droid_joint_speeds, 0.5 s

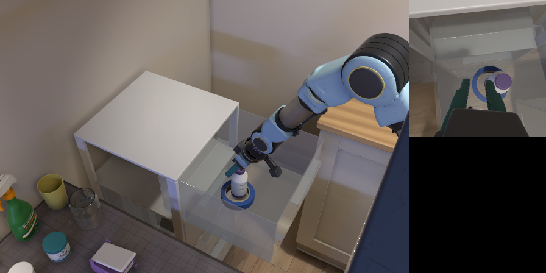R joints 8 40 -2 111 0 1 3, 759 -241 849, 45 -10 -88, -23 -97 0, 25. Torso joints 655. Camera 387 495 1796, 38 -60 -70, -86 -51 -3

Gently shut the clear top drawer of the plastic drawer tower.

[0.49, -0.46, 0.36, 0.36, -0.10, 0.27, -0.31, 0.69, 0.000]
